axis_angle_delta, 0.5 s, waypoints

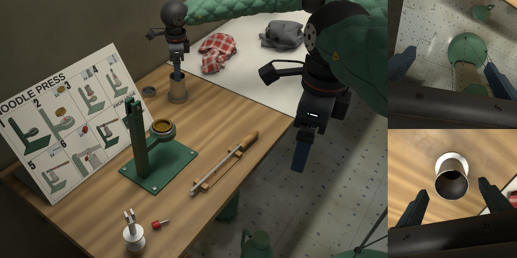R 938 -135 120, 0 0 -100, 50 -87 0, 80. L 445 312 377, 0 0 -100, 0 -100 0, 110. Base. Camera 433 799 821, 31 -66 -68, -91 -42 0

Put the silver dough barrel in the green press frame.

right position: 0.0 -0.1 -3.3
left position: 0.0 0.0 0.0
base: 0.0 0.0 0.0
